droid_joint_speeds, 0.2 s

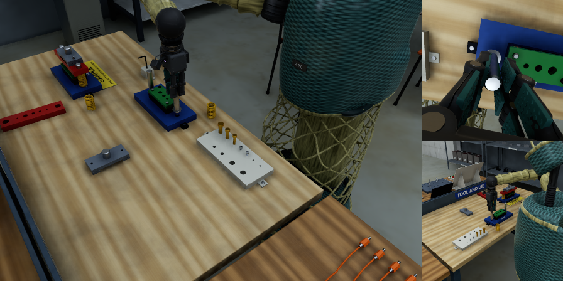R joints 102 58 86 127 -81 -91 79, 581 -208 952, 0 0 -100, -17 -98 0, 16. Torso joints 560. Base. Camera 1161 624 1632, -50 -56 -67, -75 66 1

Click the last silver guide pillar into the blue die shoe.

[0.00, -0.01, -0.01, 0.01, -0.03, 0.00, 0.01, 1.00, 0.000, 0.000, 0.000, 0.00]
